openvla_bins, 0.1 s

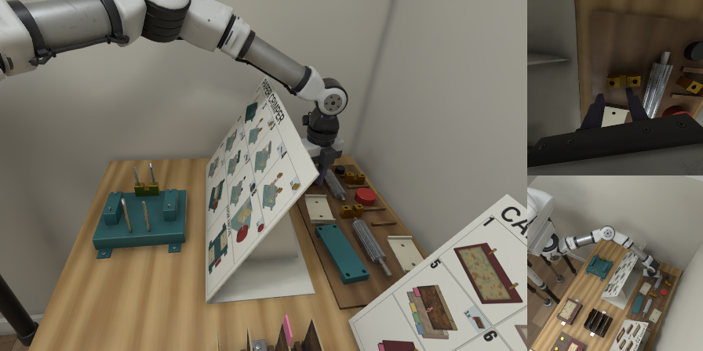R 121 17 771, -8 82 56, 87 -21 43, 38. Base. Camera 480, 7 -82 -57

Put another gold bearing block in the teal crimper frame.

128 121 125 128 129 128 127 128 128 128
